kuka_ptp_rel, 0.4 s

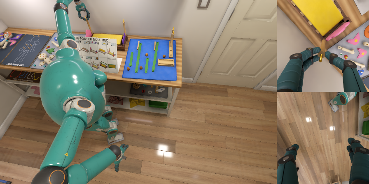R joints 65 133 -113 144 69 -36 -22, 112 -456 64, 1 1 -100, 64 77 1, 126, tips 0 -75 146, 12 74 147, -12 74 147. L joints 59 111 -92 38 -42 80 133, 190 826 231, 6 1 -100, -96 -28 -6, 9, tips 0 13 144, 12 -14 145, -12 -13 145. Torso joints 474. Base. Camera 224 -601 1024, 14 49 -86, 93 -37 -5

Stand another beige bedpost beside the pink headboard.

L: PTP_REL {A1 -0.96, A2 -0.17, A3 -0.98, A4 0.99, A5 1.58, A6 -1.64, A7 -0.13}
L: GRIP(0.0)
